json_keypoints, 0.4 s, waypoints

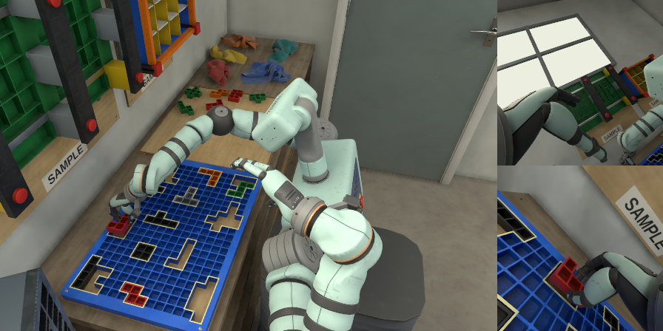R 631 107 69, 0 0 -100, 100 0 0, 19, tips 13 23 104, 17 54 105, 3 55 105. L 197 266 474, 65 -49 -58, -63 7 -77, 81, tips 13 10 103, 18 -89 104, 3 -90 105. Base. Camera 76 763 954, 20 -73 -65, -96 -27 2
{"right": {"points": [631.1, 107.0, 189.0, 611.3, 107.5, 69.0, 650.7, 107.3, 68.9], "thumb": [12.7, 22.6, 104.1], "index": [17.3, 54.2, 104.9], "middle": [3.4, 55.0, 104.7]}, "left": {"points": [118.0, 324.1, 543.7, 164.9, 269.5, 435.3, 228.3, 262.2, 513.1], "thumb": [12.7, 10.3, 103.3], "index": [17.8, -89.0, 104.3], "middle": [3.4, -89.5, 105.2]}, "base": [0.0, 0.0, 0.000]}

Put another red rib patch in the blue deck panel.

{"right": {"points": [632.6, 105.6, 175.6, 620.0, 106.8, 55.6, 644.9, 106.6, 55.6], "thumb": [14.0, 38.2, 99.4], "index": [17.0, 43.6, 101.3], "middle": [3.6, 49.8, 102.9]}, "left": {"points": [118.4, 324.1, 543.7, 165.2, 269.6, 435.3, 228.6, 262.3, 513.1]}, "base": [0.1, -0.1, 0.000]}
